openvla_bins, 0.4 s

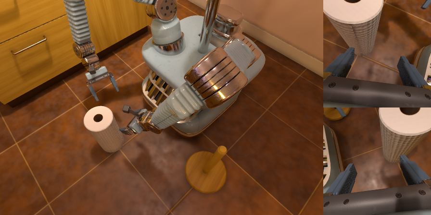R -264 -67 923, 34 87 37, -85 45 -27, 94. L -140 64 855, -55 8 83, 55 -72 43, 94. Camera 1018, 0 -52 -85

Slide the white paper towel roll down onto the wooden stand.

93 156 114 125 132 130 255 97 143 113 128 123 119 255
